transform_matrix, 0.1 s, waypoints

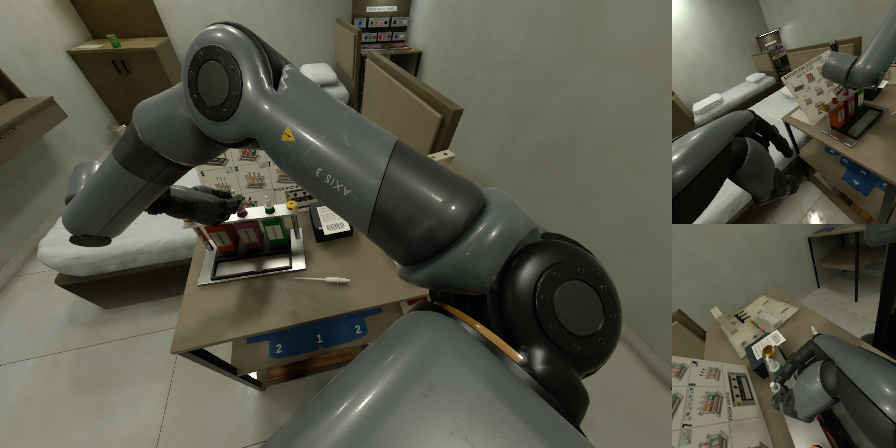R 589 -104 201, 49 -66 -56, -87 -41 -27, 1, tips 16 34 123, 24 58 125, 6 45 64, -14 43 57. L 617 356 304, -16 -30 -94, -68 72 -12, 12, tips 17 -26 124, 25 -67 125, 6 -44 75, -13 -40 66. Base. Head -38 48. Camera 112 -48 564, 53 -41 -74, -62 -79 0
right matrix: 0.050 -0.869 0.492 0.589 -0.625 -0.411 -0.664 -0.104 0.779 -0.274 -0.563 0.201; gripper: 0.001; thumb: 0.016 0.034 0.123; index: 0.024 0.058 0.125; middle: 0.006 0.045 0.064; ring: -0.014 0.043 0.057
left matrix: -0.714 -0.682 -0.161 0.617 -0.622 0.722 -0.303 0.356 0.323 -0.116 -0.939 0.304; gripper: 0.012; thumb: 0.017 -0.026 0.124; index: 0.025 -0.067 0.125; middle: 0.006 -0.044 0.075; ring: -0.013 -0.040 0.066
base: 0.000 0.000 0.000
head: -0.662 0.837

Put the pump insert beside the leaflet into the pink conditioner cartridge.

right matrix: 0.061 -0.871 0.487 0.589 -0.615 -0.417 -0.669 -0.103 0.786 -0.259 -0.562 0.183; gripper: 0.000; thumb: 0.019 0.041 0.121; index: 0.023 0.051 0.122; middle: 0.006 0.044 0.065
left matrix: -0.715 -0.680 -0.162 0.617 -0.622 0.724 -0.298 0.355 0.320 -0.112 -0.941 0.304; gripper: 0.013; index: 0.026 -0.066 0.125; middle: 0.006 -0.043 0.075
base: 0.000 0.000 -0.001
head: -0.651 0.837
